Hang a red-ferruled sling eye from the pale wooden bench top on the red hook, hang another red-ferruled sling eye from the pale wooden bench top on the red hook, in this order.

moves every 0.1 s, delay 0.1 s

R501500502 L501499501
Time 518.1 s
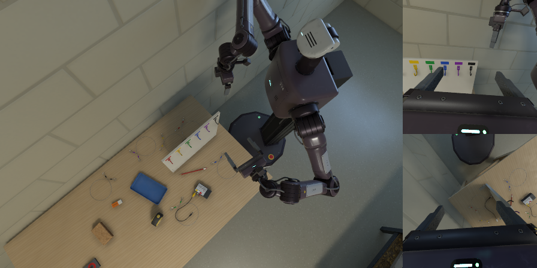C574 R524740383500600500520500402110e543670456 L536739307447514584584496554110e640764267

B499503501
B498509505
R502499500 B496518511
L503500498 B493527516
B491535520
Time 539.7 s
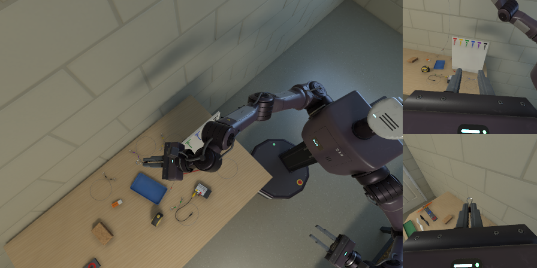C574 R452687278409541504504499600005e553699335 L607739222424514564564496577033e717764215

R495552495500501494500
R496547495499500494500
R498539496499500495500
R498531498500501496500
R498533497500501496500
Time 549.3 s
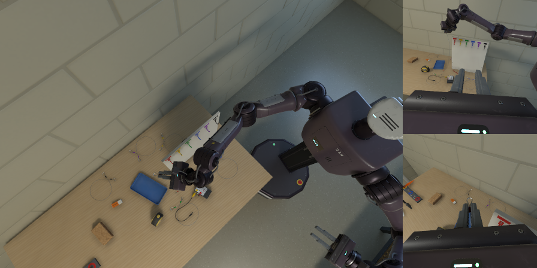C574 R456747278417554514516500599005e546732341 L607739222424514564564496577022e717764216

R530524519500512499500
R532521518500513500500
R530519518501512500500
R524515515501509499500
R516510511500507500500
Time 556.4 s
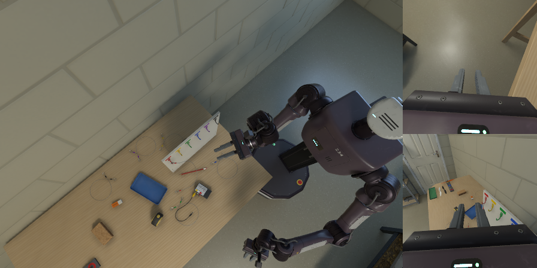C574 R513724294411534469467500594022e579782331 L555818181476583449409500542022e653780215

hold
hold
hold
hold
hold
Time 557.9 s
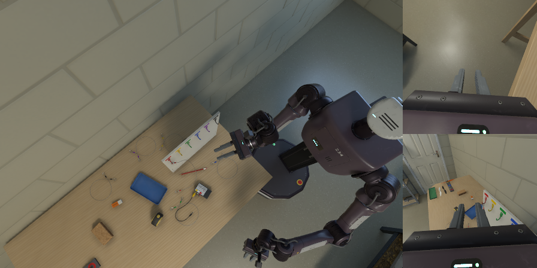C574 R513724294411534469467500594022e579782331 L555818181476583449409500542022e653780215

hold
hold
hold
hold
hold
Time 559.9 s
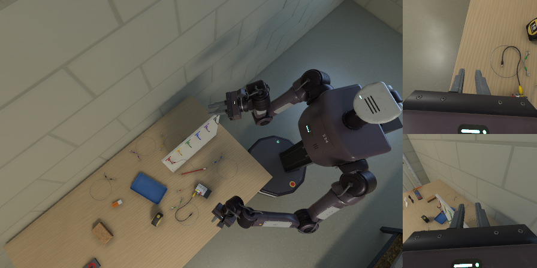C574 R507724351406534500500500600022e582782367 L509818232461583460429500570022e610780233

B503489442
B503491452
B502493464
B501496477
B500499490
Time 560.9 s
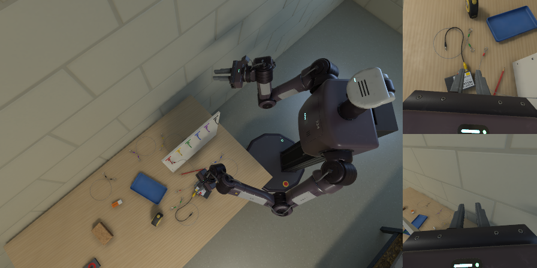C574 R512724385408534519520500598022e588782384 L491818267453583469444500583022e593780246

hold
hold
hold
L491505500500504501500
L479511499499508501500
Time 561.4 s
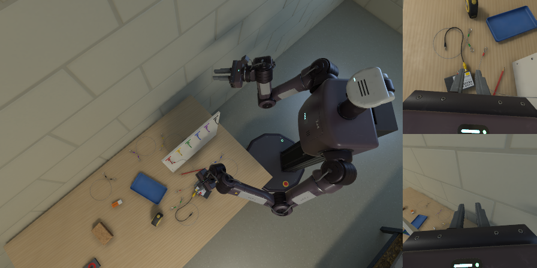C574 R512724385408534519520500598022e588782384 L491818267453583469444499583022e592779245

L470516497499511501500
L464519497500513502500
L465521496500513502500
L469522496499512502500
L475522498499510502500
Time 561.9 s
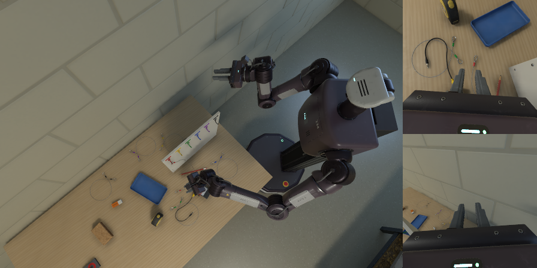C574 R512724385408534519520500598022e588782384 L473829266446582479463500593022e582769244

L480521499500508502500
L486518500500506502500
L491514500500504502500
L497507501500503501500
L500501501
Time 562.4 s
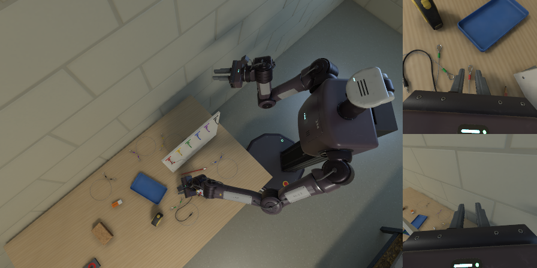C574 R512724385408534519520500598022e588782384 L464840265442580485475500597022e578767250

hold
hold
hold
hold
L502500501500499500500
L502502501
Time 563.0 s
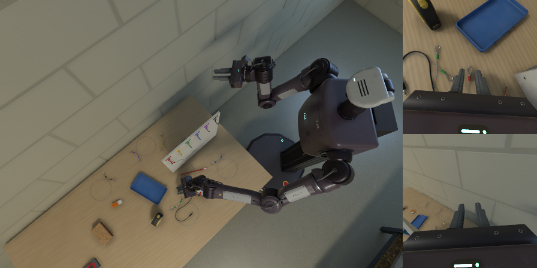C574 R512724385408534519520500598022e588782384 L464840265442580485475500597022e577767250

L503504501500499500500
L503504501500498500500
L502504501
L502504501500499500500
L502504501
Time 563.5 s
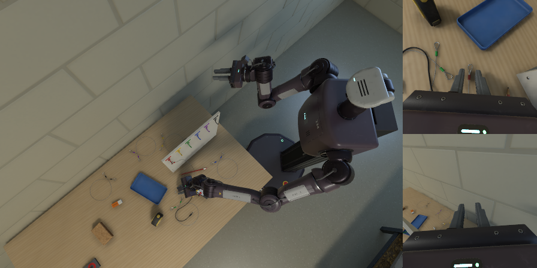C574 R512724385408534519520500598022e588782384 L464843265442580484473500596022e577768252

L502504501
L502504501
L502503500
L502502500
L501503500
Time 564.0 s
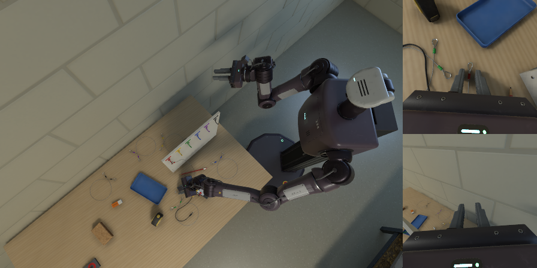C574 R513724385408534519520500598022e588782384 L464845265442580484472500596022e577768253

L501505500
L501500500
L501500500500500500500
hold
hold
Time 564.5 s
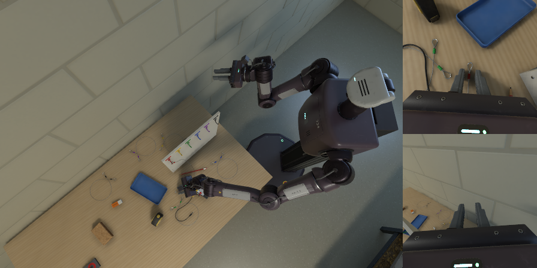C574 R512724385408534519520500598022e588782384 L464845265442580483472500596022e577768253

hold
hold
L502500500500500500478
hold
L502499500
hold
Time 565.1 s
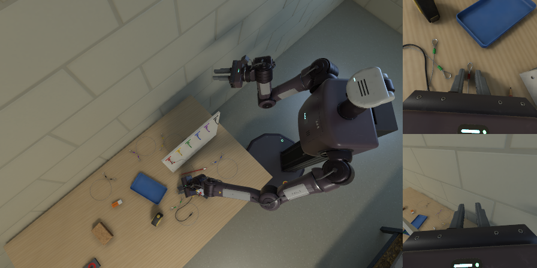C574 R512724385408534519520500598022e588782384 L464845265442580483472500596013e577768253

hold
hold
hold
hold
hold
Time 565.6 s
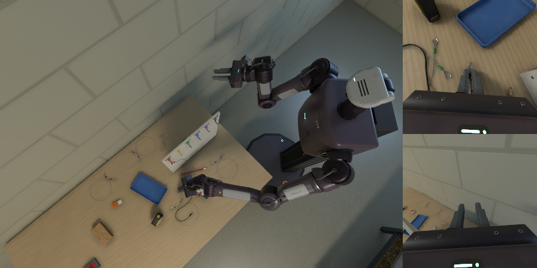C574 R512724385408534519520500598022e588782384 L464845265442580483472500596005e577768253

hold
L502488500499501500500
L503476500498503500500
L504467499496506500500
L505464498494508499500
L505464498493511499500
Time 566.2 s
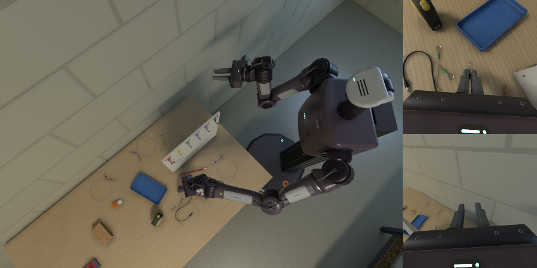C574 R512724385408534519520500598022e588782384 L465835265441579483479505598005e579766245

L505466498491514500500
L506468498490515501500
L506468499490515501500
L506468500490515501500
L506466500491515502500
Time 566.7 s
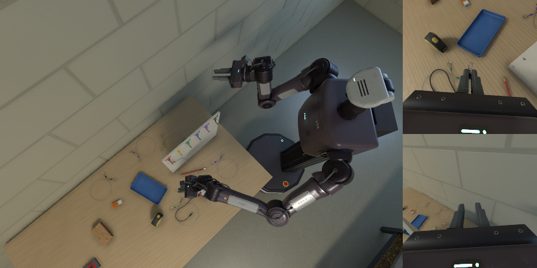C574 R512724385408534519520500598022e588782384 L468817264436576486505522597005e582759234

L506465501491515503500
L507464502491515503500
L507463504491515503500
L507462505491515504500
L507461505491515505500
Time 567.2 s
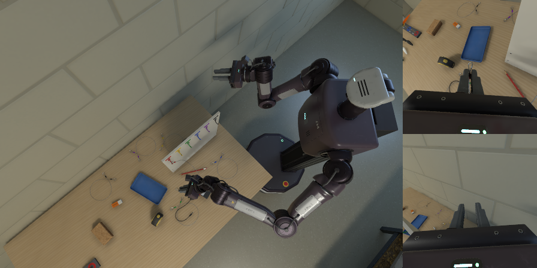C574 R512724385408534519520500598022e588782384 L471797264428570493531540586005e586751225

L508461506492516505500
L508460507492516506500
L508460508492515506500
L507464507494513505500
L506469506495512505500
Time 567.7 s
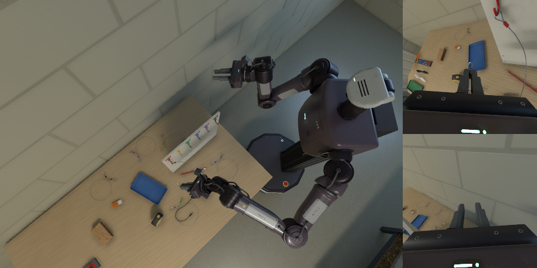C574 R512724385408534519520500598022e588782384 L475775268421561505548557567005e591743218

L504477505496509504500
L503485504498506503500
L502491502
hold
hold
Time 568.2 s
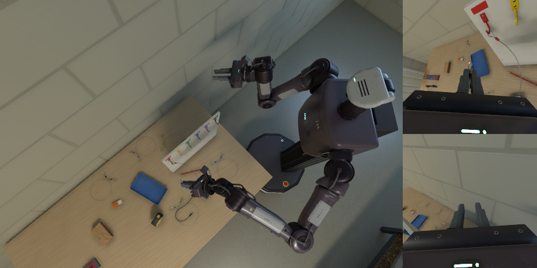C574 R512724385408534519520500598022e588782384 L476767269419557512552562558005e593741216

hold
hold
hold
hold
L498498512502500497500
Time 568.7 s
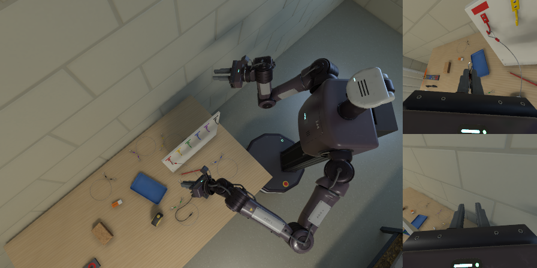C574 R512724385408534519520500598022e588782384 L476767269419557512552562558005e593741216

L494497524505501494500
L490496531506501493500
L490495533507501492500
L493496528506501493500
L496497519504501495500
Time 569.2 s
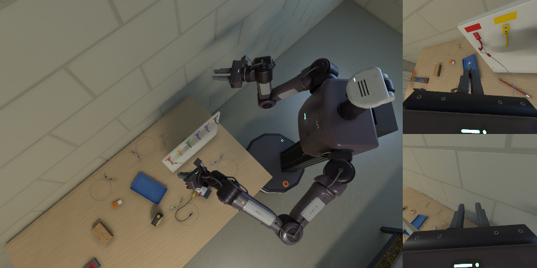C574 R512724385408534519520500598022e588782384 L471765282426565520560549563005e580741226

L499498509502500498500
L501498503501500500500
hold
hold
hold
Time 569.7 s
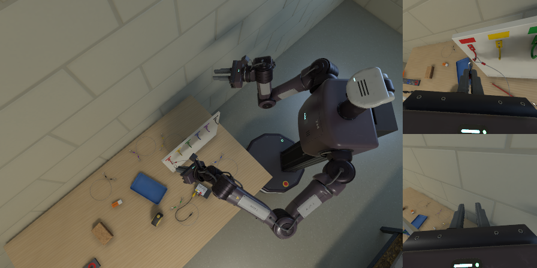C574 R512724385408534519520500598022e588782384 L471765286429566522562545564005e578740228

hold
hold
hold
L499500504
L496501507
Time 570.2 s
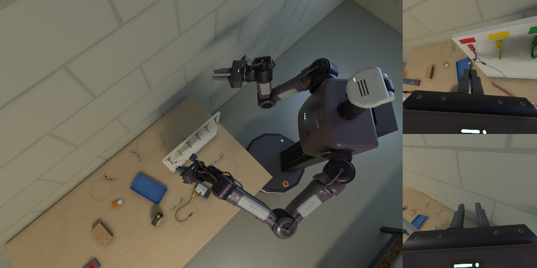C574 R512724385408534519520500598022e588782384 L470765286429566522562545564005e578740229

L494501508
L495501508
L497501506
L499501504
L500502502
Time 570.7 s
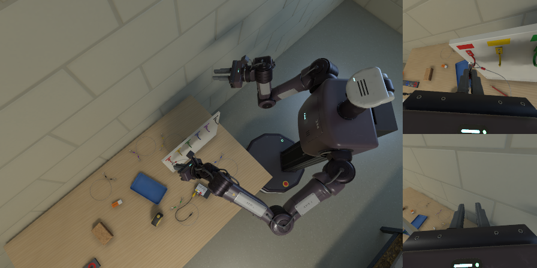C574 R512724385408534519520500598022e588782384 L467766289429566522562545564005e576741232

L501504501e499505503
L501506501e499507504
L501506501
L501506501
L501505502
